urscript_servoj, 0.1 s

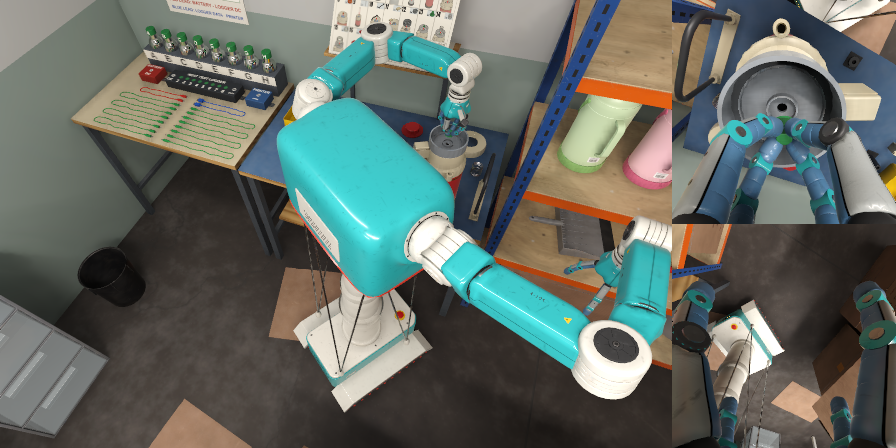R joints 20 105 -19 116 -79 84 9, 335 -505 1105, 1 -2 -100, -96 -30 0, 126, tips 0 -72 124, 72 0 123, 0 73 123, -73 0 123. L joints 82 41 -65 104 -88 95 -86, 415 87 1106, -1 0 -100, -97 -25 1, 8, tips 0 10 123, 10 0 124, 0 -11 123, -12 0 123. Torso joints 549. Base. Camera -360 -549 2019, 27 50 -82, 83 -55 -6
servoj([0.3484, 1.8256, -0.3381, 2.0214, -1.3708, 1.4665, 0.1581]) # right
rq_move(0) # right
set_thumb([0.000, -0.072, 0.124]) # right
set_index([0.072, 0.000, 0.123]) # right
set_middle([0.000, 0.073, 0.123]) # right
set_ring([-0.073, 0.000, 0.123]) # right
servoj([1.4377, 0.7095, -1.1348, 1.8201, -1.5346, 1.6667, -1.4932]) # left
rq_move(239) # left
set_thumb([0.000, 0.010, 0.123]) # left
set_index([0.010, 0.000, 0.124]) # left
set_middle([0.000, -0.011, 0.123]) # left
set_ring([-0.012, 0.000, 0.123]) # left
set_torso([0.549])
set_base([0.000, 0.000, 0.0000])

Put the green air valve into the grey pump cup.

set_index([0.073, 0.000, 0.123]) # right
set_middle([0.000, 0.073, 0.124]) # right
servoj([1.4339, 0.7096, -1.1378, 1.8195, -1.5395, 1.6628, -1.4948]) # left
rq_move(255) # left
set_thumb([0.000, 0.006, 0.121]) # left
set_index([0.005, 0.000, 0.121]) # left
set_middle([-0.001, -0.005, 0.120]) # left
set_ring([-0.006, 0.000, 0.120]) # left
